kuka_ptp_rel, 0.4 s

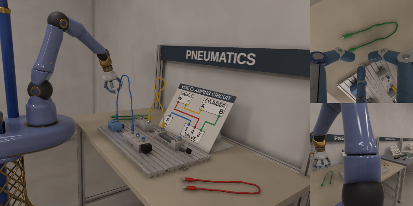R joints 30 12 50 116 -21 39 89, 503 105 179, 34 4 -94, 51 -84 15, 28, tips 0 -22 133, 19 11 132, -19 11 132. Torso joints 527. Base. Camera -78 -1221 461, 54 81 -23, 84 -55 6

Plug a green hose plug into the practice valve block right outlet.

PTP_REL {A1 -13.98, A2 13.00, A3 -9.25, A4 -10.75, A5 -3.45, A6 11.94, A7 26.88}
GRIP(28.2)
